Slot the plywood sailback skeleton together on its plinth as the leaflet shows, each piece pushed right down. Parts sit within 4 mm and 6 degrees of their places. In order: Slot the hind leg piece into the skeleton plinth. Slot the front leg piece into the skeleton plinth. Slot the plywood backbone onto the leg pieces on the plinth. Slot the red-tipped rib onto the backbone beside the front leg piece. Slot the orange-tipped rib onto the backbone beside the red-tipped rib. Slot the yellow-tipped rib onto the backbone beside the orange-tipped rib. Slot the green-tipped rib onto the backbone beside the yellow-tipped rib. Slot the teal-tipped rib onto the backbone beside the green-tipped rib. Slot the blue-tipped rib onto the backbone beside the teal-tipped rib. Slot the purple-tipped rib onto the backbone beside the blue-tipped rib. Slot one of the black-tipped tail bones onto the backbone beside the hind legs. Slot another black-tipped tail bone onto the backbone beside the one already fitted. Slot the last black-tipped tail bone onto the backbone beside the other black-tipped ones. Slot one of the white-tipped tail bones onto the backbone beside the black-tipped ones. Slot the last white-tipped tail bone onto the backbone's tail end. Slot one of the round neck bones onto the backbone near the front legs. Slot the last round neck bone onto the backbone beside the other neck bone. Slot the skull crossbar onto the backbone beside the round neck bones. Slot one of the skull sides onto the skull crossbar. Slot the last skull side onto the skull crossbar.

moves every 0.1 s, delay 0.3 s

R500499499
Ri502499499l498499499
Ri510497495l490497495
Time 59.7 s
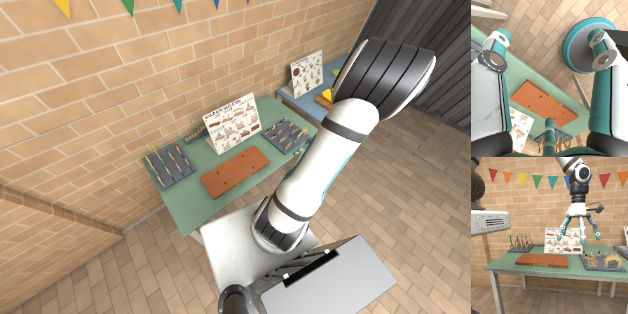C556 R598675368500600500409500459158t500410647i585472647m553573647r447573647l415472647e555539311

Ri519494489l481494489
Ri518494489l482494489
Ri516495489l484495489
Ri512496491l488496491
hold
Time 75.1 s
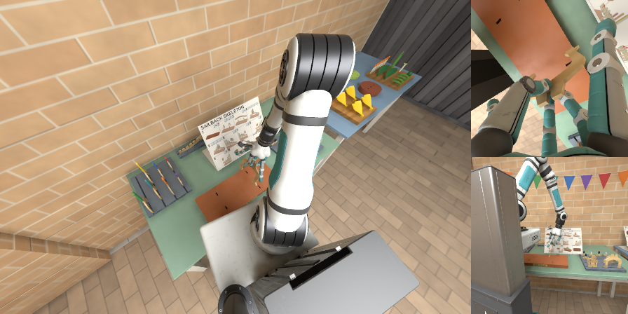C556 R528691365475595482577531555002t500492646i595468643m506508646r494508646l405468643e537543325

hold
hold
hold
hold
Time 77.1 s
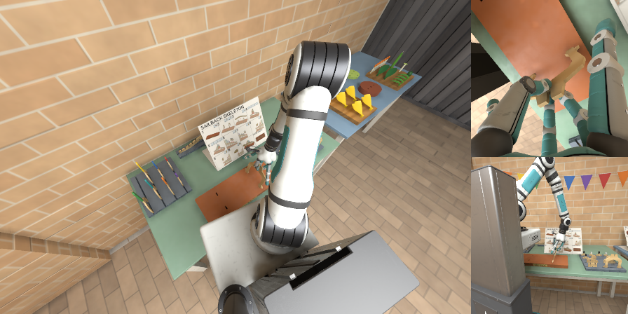C556 R533698365476595482577530556002t500492646i595468643m506508646r494508646l405468643e540547331

R501500498
R501500499
R500500500m487481484r513481484
hold
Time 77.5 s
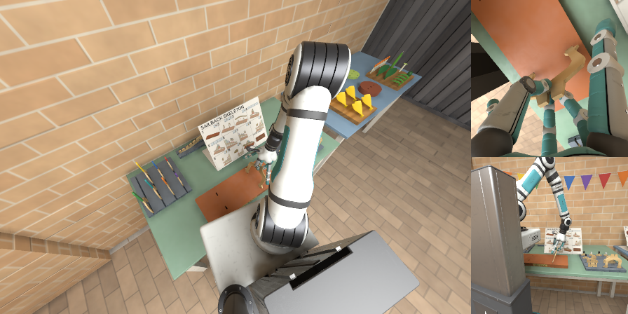C556 R533698366475595482577530556002t500492646i596468643m506508646r494508646l404468643e540547331

R500499498
R498499497502500498500
R495499495504500495500
R491498492506500491500
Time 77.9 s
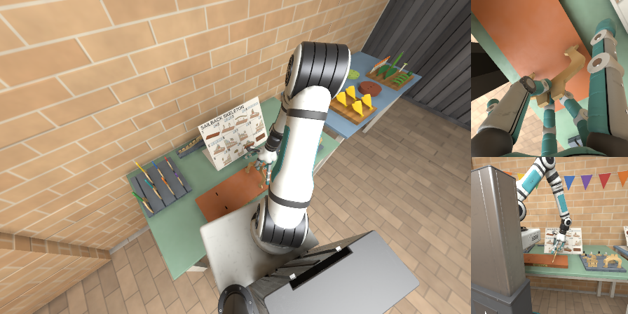C556 R533698366475595482577530556002t500492646i596468643m506508646r494508646l404468643e540547331

R489499491508500489500
R492499493506500493500
R497500497
hold
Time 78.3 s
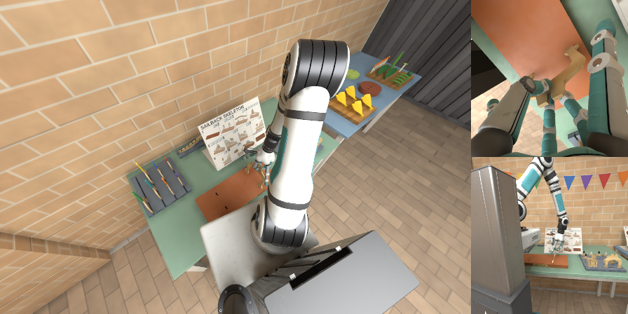C556 R531697364485598489580519557002t500492646i596468643m506508646r494508646l404468643e535544327

hold
R497501496503500496500
R493502493505500492500
R491504492505500492500
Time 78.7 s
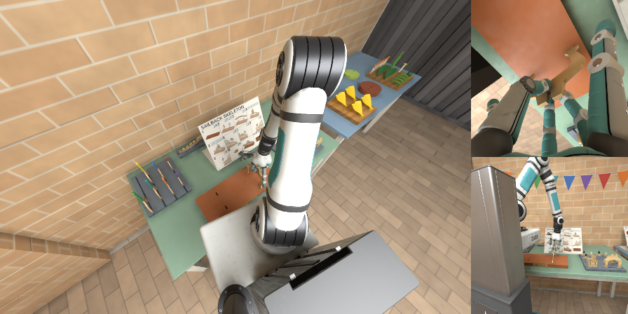C556 R529697363489599492580514558002t500492646i596468643m506508646r494508646l404468643e534543326

R493505494505500494500
R497504497
R499502499501500499500
R501501500
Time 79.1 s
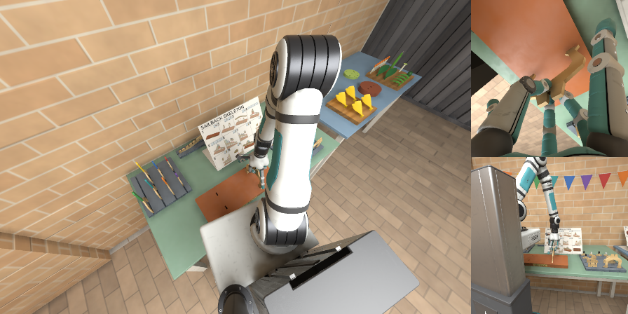C556 R527698361497600498581503559002t500492646i596468643m506508646r494508646l404468643e530542324

hold
hold
hold
R501499500
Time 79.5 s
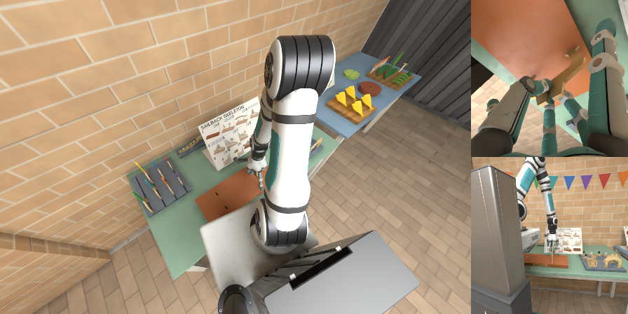C556 R526700361500600500581499559002t500492646i596468643m506508646r494508646l404468643e528542324

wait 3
R500500499t500515490i502500499m492488491r508488491l498500499
Rt500503499i501500500m499498499r501498499l499500500
R500501499t500499500m500501500r500501500
hold
Rt500500499i499500500m500500499r500500499l501500500
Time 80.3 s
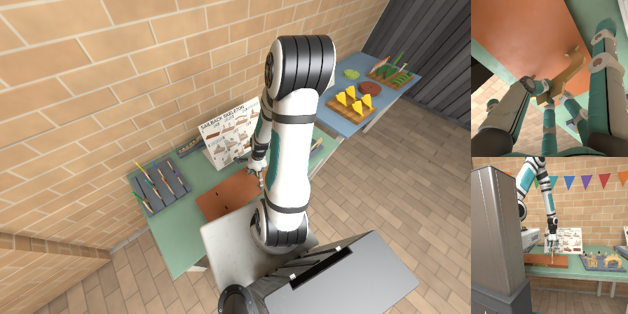C556 R526699361500600500581499559003t500492646i596468643m506508646r494508646l404468643e528542324

Rt500500499i499500501m500500499r500500499l501500501
Rt500495500i502499499m502503500r498503500l498499499
Rt500490500i509497494m504506500r496506500l491497494
Rt500487500i509497494m506508500r494508500l491497494
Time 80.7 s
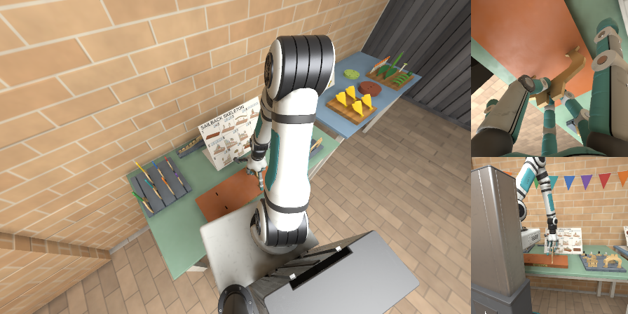C556 R526700361500600500581499559007t500490646i595469643m507510646r493510646l405469643e528542324

Rt500490500i512497491m506508500r494508500l488497491
hold
Ri507498494r498503501l493498494
Ri506498495l494498495
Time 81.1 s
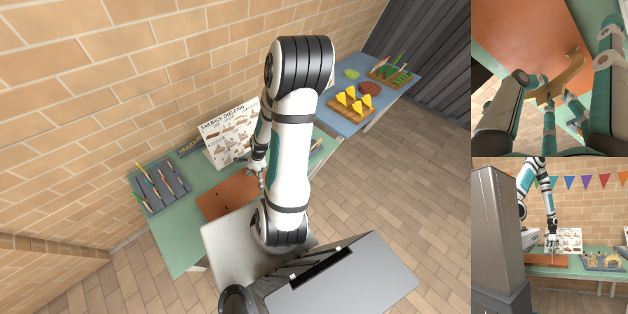C556 R526700361500600500581499559024t500479646i603466638m511516646r489516646l397466638e528542324

Ri504499496l496499496
Ri503499497l497499497
hold
hold
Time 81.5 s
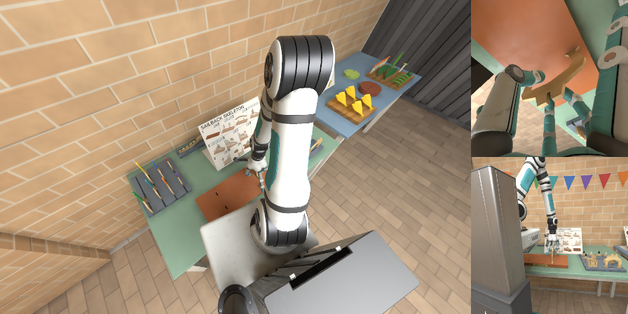C556 R526700361500600500581499559033t500475646i611464631m514520646r485520647l389464631e528542324

hold
R501499499
R501498499
R501497500
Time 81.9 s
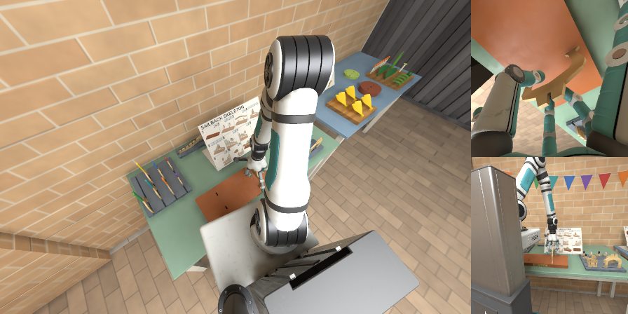C556 R526700361500600500581499559034t500475646i612464630m515520646r485520647l388464630e528542324

R501495500
R501490499
R500481498
R500473499
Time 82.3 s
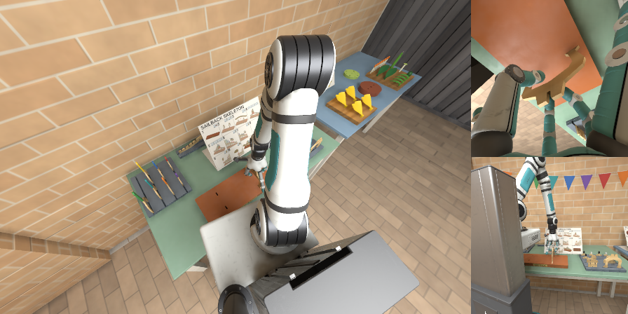C556 R526699361500600500581499559034t500475646i612464629m515520646r485520647l388464629e528541323

R501470499
R501474499
R501483499
R500491500
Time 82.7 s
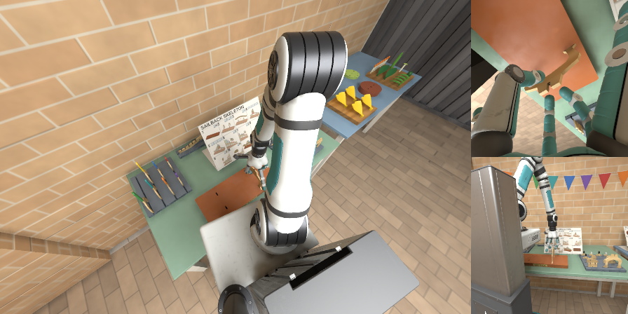C556 R526692361500600501581499559034t500475646i612464629m515520646r486520647l388464629e529538316

hold
hold
hold
hold
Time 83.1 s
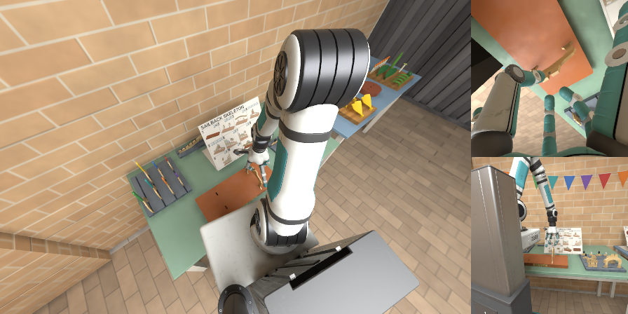C556 R526684361500600501581499559034t500475646i612464629m515520646r486520647l388464629e529534308

hold
B501495500
B504486500
B508474500
B511463500
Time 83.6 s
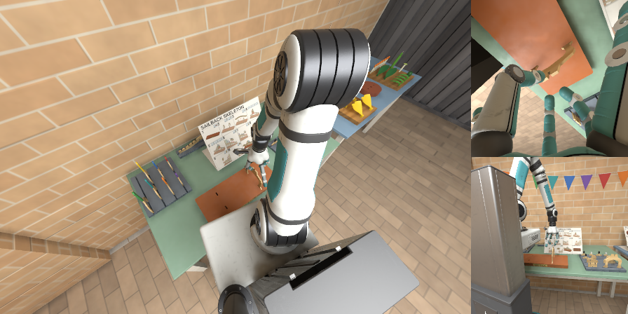C556 R526684361500600500581499559034t500475646i612464629m515520646r486520647l388464629e530534308

B513453499
B516446499
B517441500
B518438500
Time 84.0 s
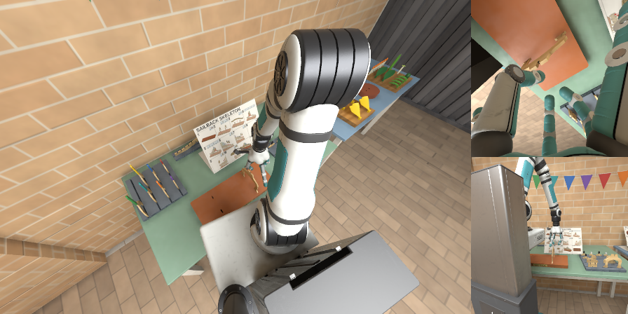C556 R527684361501600501581499559034t500475646i612464629m515520646r486520647l388464629e532534311

B518438499
B517441499
B515446500
B514453500
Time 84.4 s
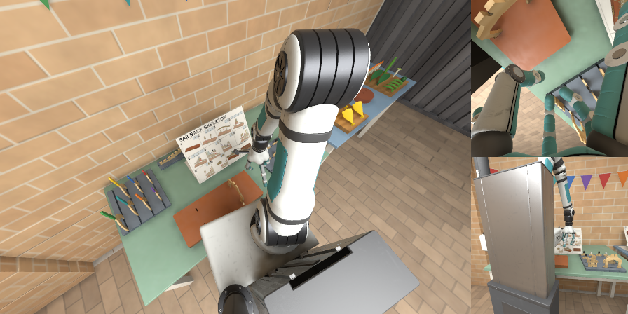C556 R526684361500600500581499559034t500475646i612464629m515520646r486520647l388464629e532534310

R500499498 B511462500
B508473500
B505484500
hold
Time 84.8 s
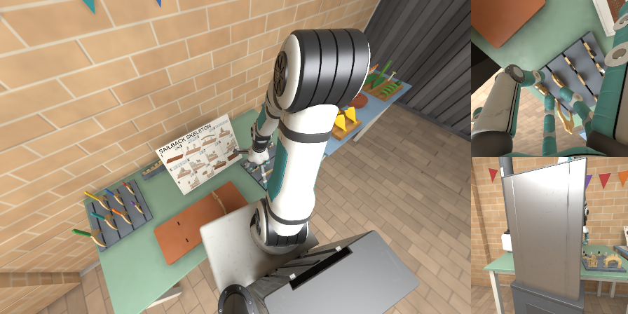C556 R526684361500600500581500559034t500475646i612464629m515520646r486520647l388464629e530534309

hold
hold
hold
hold
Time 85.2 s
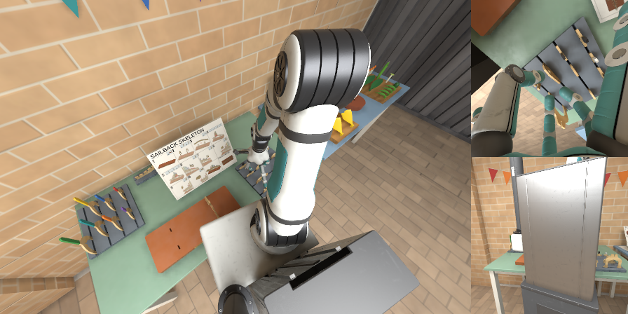C556 R526684360500600500581500559034t500475646i612464629m515520646r486520647l388464629e529534307

R503498500500498500500
R506497501500495500500
R515495502500487500500
R524494504500478500500
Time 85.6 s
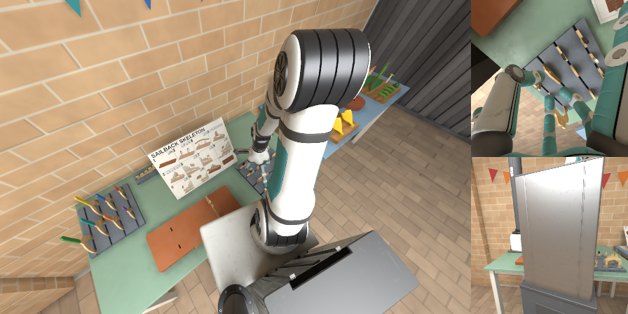C556 R526684361500600500581499559034t500475646i612464629m515520646r486520647l388464629e529534308

R533496506500470500500
R538499507500464500500
R540502508500461500500
R541505508500461500500
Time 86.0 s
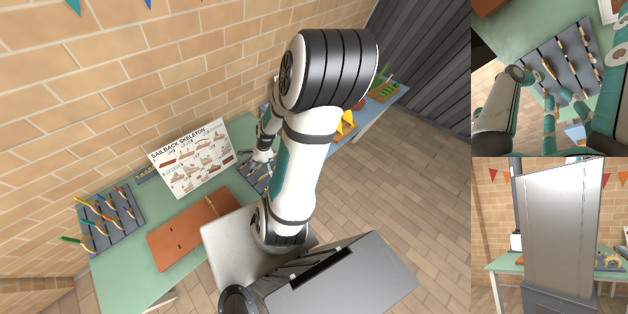C556 R534682362500600501564500577034t500475646i612464629m515520646r486520647l388464629e533534307

R542509508500461499500
R541512508500461499500
R541513508500461499500
R540514508500462499500
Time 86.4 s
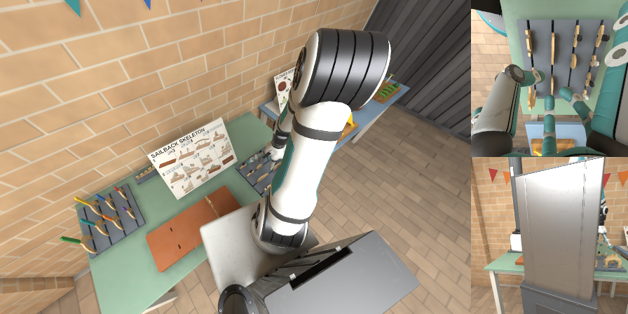C556 R551683366499600500512500599034t500475646i612464629m515520646r486520647l388464629e540536312

R535512506501466499500
R527509505501473499500
R517505503500483499500
R508502501500491499500
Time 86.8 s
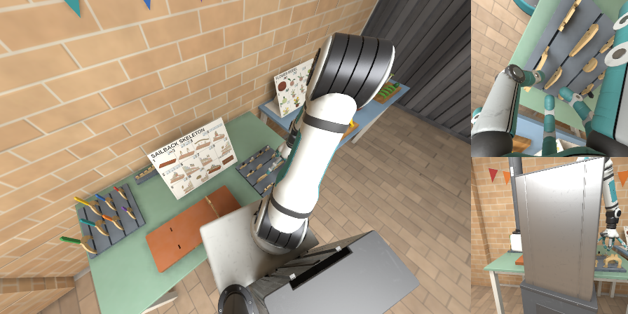C556 R568689369499600500456500590034t500475646i612464629m515520646r486520647l388464629e549541319

R503500500
hold
hold
hold
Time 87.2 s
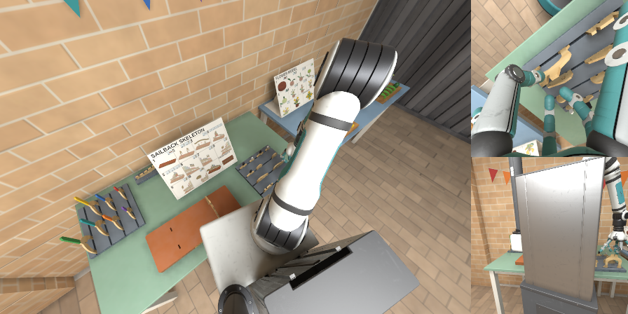C556 R575691371500600500437500577034t500475646i612464629m515520646r486520647l388464629e551543321

hold
R500502499t500502501m499498501r502497500
R500505499t500504501m498497501r503495500
R500511499t500505500m497496500r503495500
R499517498t500506500m496495500r504495500
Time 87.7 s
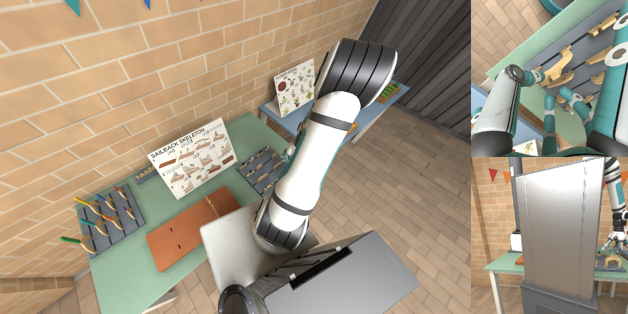C556 R575692371500600500437500577033t500476646i612464629m514520646r486520647l388464629e551543322

R499520498t500506500m496495500r504495500
R500519499t500505500m497495500r504495500
R500514499t500506499m496495499r504495499
R500507499t500506499m496495499r504495499
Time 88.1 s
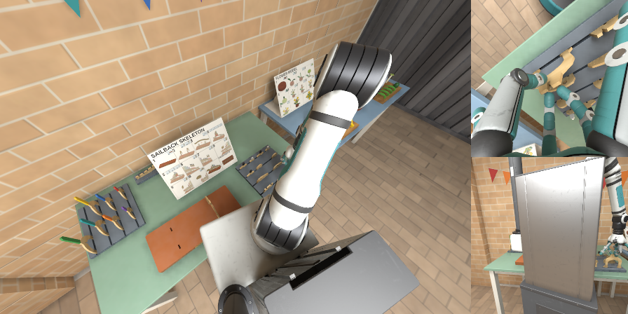C556 R575699370500600500437500577019t500483647i612464629m511515647r490514647l388464629e554547326

Rt500505500m497495500r504495500
Rt500504501m497496500r503496500
Rt500499500m496495499r500500499
Rm495494501
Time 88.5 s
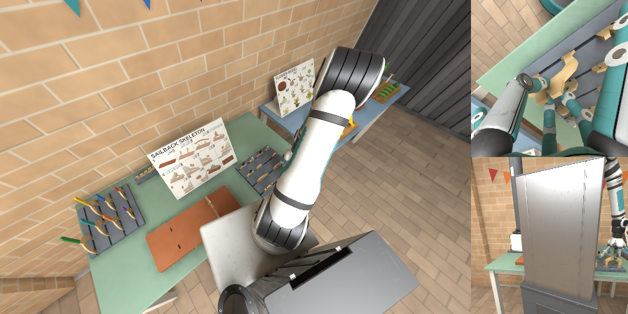C556 R575703370500600500437500578008t500489646i612464629m508510647r493509647l388464629e555549329

Rt500512493i498500502m493492493r508490493l502501502
Rt500522487i494502505m488485486r513483488l506502505
R500497499t500528480m485481479r517479482
R500495499t500526481i494502505m485480481l506502505
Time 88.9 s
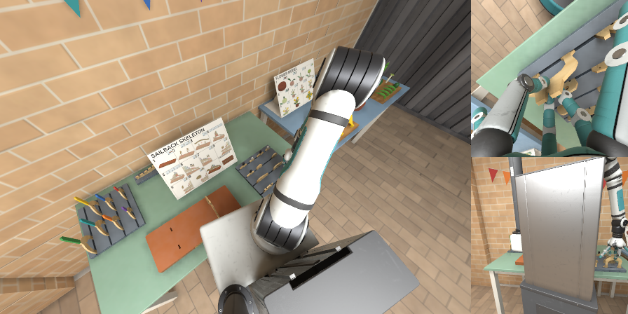C556 R575703370500600500437500578004t500489647i612464630m506507649r493507647l388464630e555549329

R500491499t500525482i494502505r515479482l506502505
R500488499i494502505l506502505
R500488499i494502504m485481482l506502504
R500491499i494502504l506502504
